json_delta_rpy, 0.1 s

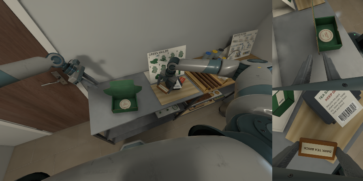R 535 -374 97, 1 0 -100, -89 -47 -1, 109. L 596 156 222, -9 -52 -85, -99 13 3, 32. Base. Head -14 54. Camera 126 -19 736, 56 -14 -81, -25 -97 0

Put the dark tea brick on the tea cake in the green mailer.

{"right": {"position": {"x": -15.1, "y": 18.6, "z": 2.8}, "rotation": {"roll": 0.1, "pitch": 0.4, "yaw": 5.9}, "grip": 0.82}}
